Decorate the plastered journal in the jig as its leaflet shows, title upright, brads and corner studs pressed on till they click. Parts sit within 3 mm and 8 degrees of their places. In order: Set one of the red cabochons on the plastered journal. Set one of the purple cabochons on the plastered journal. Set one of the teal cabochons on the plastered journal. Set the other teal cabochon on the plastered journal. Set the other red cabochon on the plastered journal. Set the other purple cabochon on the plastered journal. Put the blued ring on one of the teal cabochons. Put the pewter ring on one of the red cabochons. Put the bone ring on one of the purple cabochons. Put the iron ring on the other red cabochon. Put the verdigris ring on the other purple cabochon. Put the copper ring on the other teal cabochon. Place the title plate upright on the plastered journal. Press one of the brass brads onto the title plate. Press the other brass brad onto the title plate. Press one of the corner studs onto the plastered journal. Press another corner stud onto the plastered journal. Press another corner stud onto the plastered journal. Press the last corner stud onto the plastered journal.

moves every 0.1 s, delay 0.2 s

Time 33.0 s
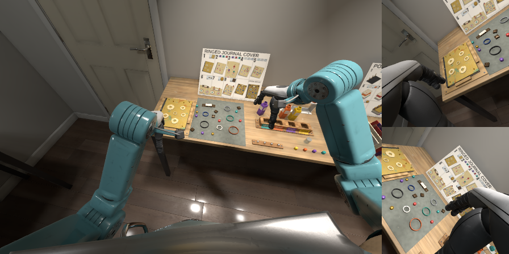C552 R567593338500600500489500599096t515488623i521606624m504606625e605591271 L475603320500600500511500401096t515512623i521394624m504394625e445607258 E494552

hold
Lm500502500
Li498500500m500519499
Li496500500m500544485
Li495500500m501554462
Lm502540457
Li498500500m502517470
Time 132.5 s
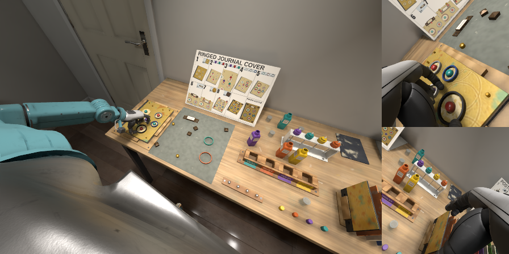C551 R612592259500600500556500583096t515488623i521606624m504606625e609581176 L439640362500600500439500420040t516488612i515411617m506455564e384555295 E534551

L542490493t500500501i500504498m500500503
L549492492t500496500i501506498m500500499
L552494491t501493499i501508498m500500497
L552496491t500490498i501511499
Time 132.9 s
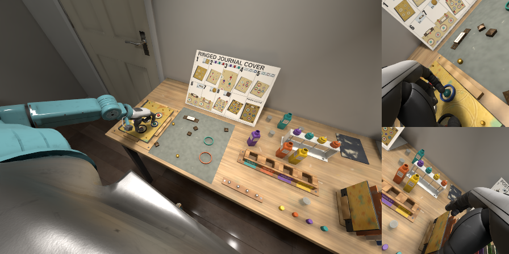C551 R612592259500600500556500583096t515488623i521606624m504606625e609581177 L452635360500600500440500420032t515485612i515420615m506457574e387560299 E534551

L553497491i501507498m500500497
L554498491t500508501i499491500m500500503
L554499491t500506501i499493500m500500502
L554500491t500508500i499491500m500500504
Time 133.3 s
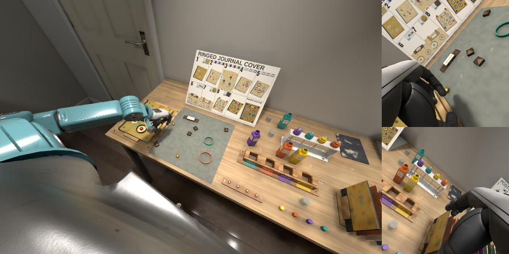C551 R612592259500600500556500583096t515488623i521606624m504606625e609581177 L474634356500600500440500420018t515476610i517430613m506457570e398576303 E534551

L553502491t500501499i500500499m500500501
L553504491t500504499i500498497m500500501
L553506491
L551508491
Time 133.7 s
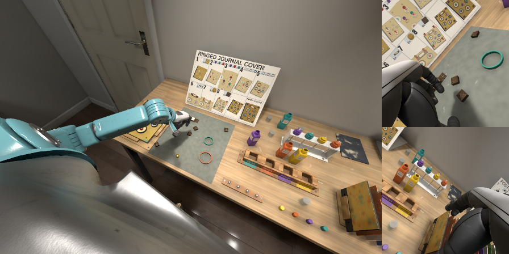C551 R612592259500600500556500583096t515488623i521606624m504606625e609581177 L496634352500600500440500420030t515484610i516421613m506457574e417592305 E534551

L547511492
L541514493
L528516495
L516515497
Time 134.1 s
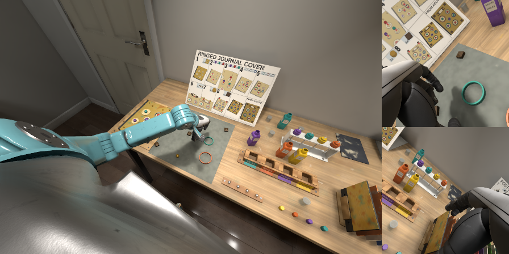C551 R612592259500600500556500583096t515488623i521606624m504606625e609581177 L517638349500600500440500420034t516487610i516420611m506457574e435600305 E534551

L506510499
hold
hold
hold
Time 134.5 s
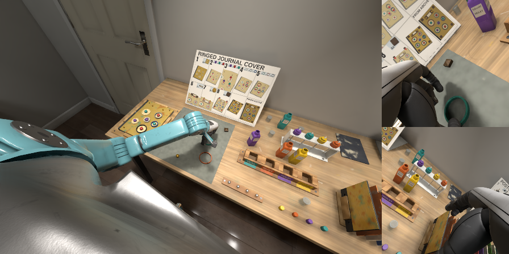C551 R612592259500600500556500583096t515488623i521606624m504606625e609581177 L523643347500600500440500420034t516487610i516420611m506457574e439601304 E534551

L499506499
L498512499
L498515499
L499513499t500497497i500503497
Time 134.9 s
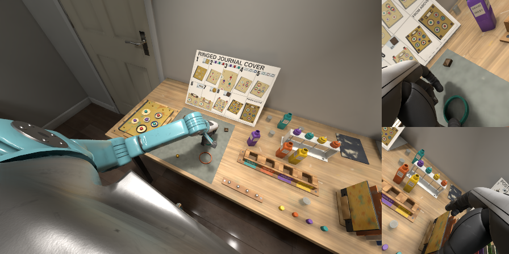C551 R612592259500600500556500583096t515488623i521606624m504606625e609581177 L523645347500600500440500420034t516487610i516420611m506457574e439602303 E534551

L500510499t501495496i501505497
L500506500
Lt500496499i500500499
Li500501500
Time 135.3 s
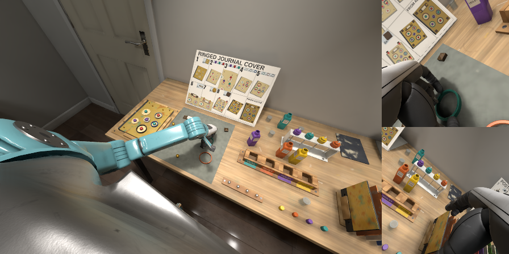C551 R612592259500600500556500583096t515488623i521606624m504606625e609581177 L522649347500600500440500420028t516483607i516423608m506457574e439602302 E534551

Lt500496499i500504499m500500499
Li501505499m500500498
Lm500500497
hold
Lm500500498
L501497500
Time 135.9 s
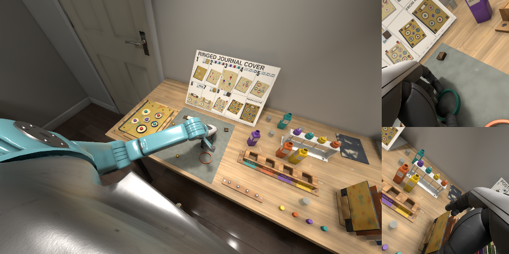C551 R612592259500600500556500583096t515488623i521606624m504606625e609581177 L522650347500600500440500420026t516481606i516424608m506457571e439603302 E534551

L501491500
L496484502
L487479504t500496500i500506499m500500499
L474478508
L461480512t500495499i501507498m500499498
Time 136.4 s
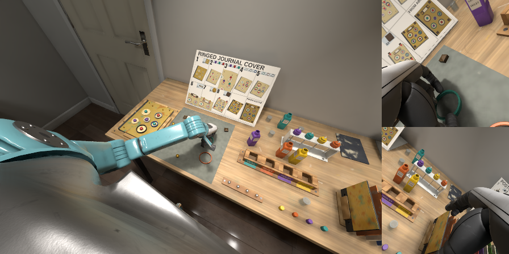C551 R612592259500600500556500583096t515488623i521606624m504606625e609581177 L521645347500600500440500420026t516481606i517424608m506457570e437601303 E534551

L451483515t500493498i501507498e455478507
L447487516
L446490517t501491498i501508498m500500498
L446493517
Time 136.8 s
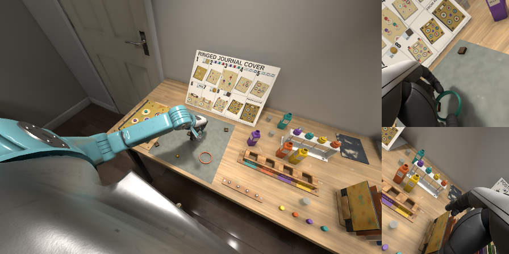C551 R611592257500600500555500584096t515488623i521606624m504606625e610580175 L502637349500600500441500419027t516482607i516425608m506456568e418593301 E534551

L446495517t500490497i501509497m500500498
L446496517
L446497517t500489497i502511496m500500499
L446499517
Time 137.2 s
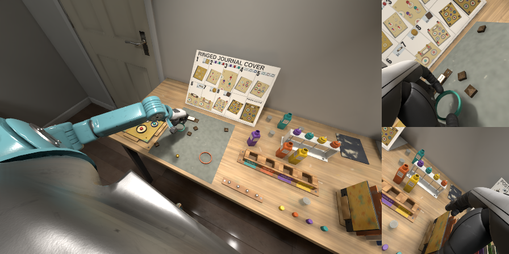C551 R612592259500600500556500583096t515488623i521606624m504606625e609581177 L482634360500600500439500420026t517481607i516425608m506456566e401579305 E534551

L445500517t501488497i502512496m500500498
L445500517
L446501516e487450506
L448502516e492465502
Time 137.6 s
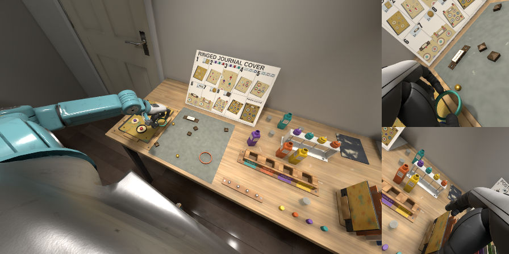C551 R612592259500600500556500583096t515488623i521606624m504606625e609581177 L459634367500600500439500420026t517481607i516425608m506456564e390559305 E534551

L450504516e494484496
L450506515
L456508512
L469509509
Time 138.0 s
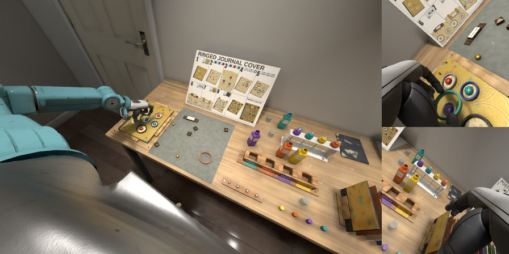C551 R611592257500600500555500584096t515488623i521606624m504606625e610580174 L436635369500600500441500420026t517481607i516425608m506456564e386550298 E534551

L483508505
L493505502500500501500
hold
hold
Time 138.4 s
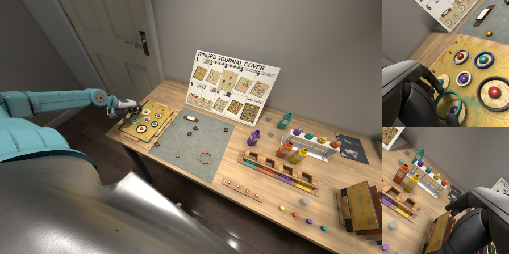C551 R612592259500600500556500583096t515488623i521606624m504606625e609581177 L427638377500600500439500420026t517481607i516425608m506456564e387553303 E534551

hold
hold
L501505499e501500502
L501510498e502503502
